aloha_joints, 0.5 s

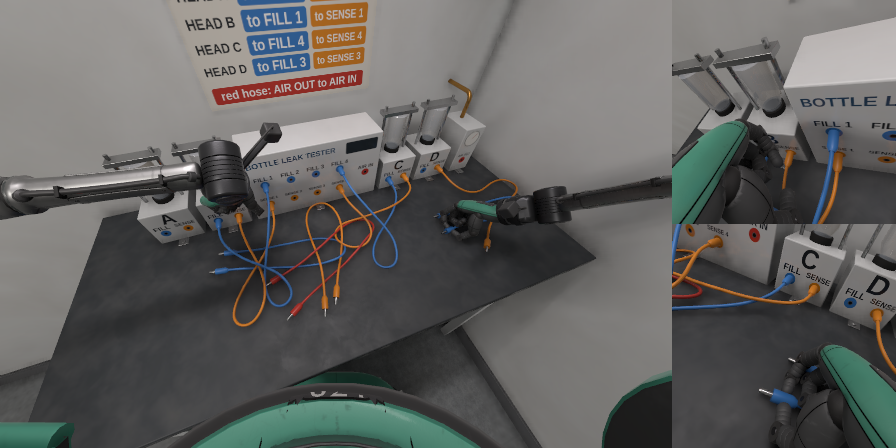R joints -61 132 10 88 36 26 90, 488 -306 845, -14 34 -93, 92 39 1, 0, tips 18 36 105, 20 59 106, 6 44 67, -10 42 60, -22 41 54. L joints 87 56 -94 127 43 -97 132, 460 192 978, 22 -15 -96, -57 -82 0, 14, tips 17 -27 107, 17 -67 108, 6 -44 74, -10 -40 66, -21 -39 59. Torso joints 301. Base. Head 0 47. Camera 109 0 1351, 63 0 -78, 0 -100 0
[1.514, 0.971, -1.635, 2.218, 0.754, -1.696, 2.296, 0.14, 0.017, -0.027, 0.107, 0.017, -0.067, 0.108, 0.006, -0.044, 0.074, -0.010, -0.040, 0.066, -0.021, -0.039, 0.059, -1.065, 2.312, 0.175, 1.531, 0.625, 0.447, 1.572, 0.00, 0.018, 0.036, 0.105, 0.020, 0.059, 0.106, 0.006, 0.044, 0.067, -0.010, 0.042, 0.060, -0.022, 0.041, 0.054, 0.301, 0.000, 0.000, 0.000, 0.001, 0.821]

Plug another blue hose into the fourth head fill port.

[1.514, 0.970, -1.635, 2.216, 0.754, -1.696, 2.295, 0.14, 0.017, -0.026, 0.106, 0.017, -0.067, 0.107, 0.006, -0.044, 0.074, -0.010, -0.040, 0.066, -0.021, -0.039, 0.059, -1.072, 2.312, 0.180, 1.527, 0.626, 0.447, 1.570, 0.01, 0.021, 0.057, 0.092, 0.023, 0.039, 0.093, 0.007, 0.045, 0.063, -0.010, 0.043, 0.056, -0.022, 0.042, 0.051, 0.301, 0.000, 0.000, 0.000, 0.001, 0.820]
